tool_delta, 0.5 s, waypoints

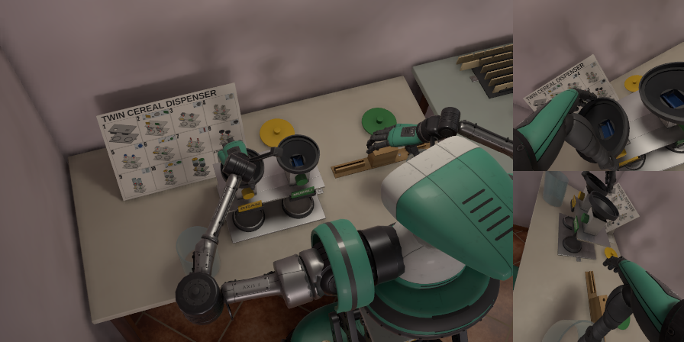R 366 1493 911, 1 100 -2, -95 1 31, 96, tips 15 -30 113, 22 123 113, 4 124 115, -13 124 110, -29 118 91. L -64 1438 857, 13 99 8, 33 3 -94, 96, tips 15 21 119, 21 -112 122, 4 -113 123, -12 -110 121, -28 -101 104. Base. Camera 2464, -2 86 50, 100 2 0

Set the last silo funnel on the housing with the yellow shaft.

R500500500t500500500i500500500m500500500r500499500l500501499 L501498492t499510492i499489491m500490492r500488492l500486490 B500500500
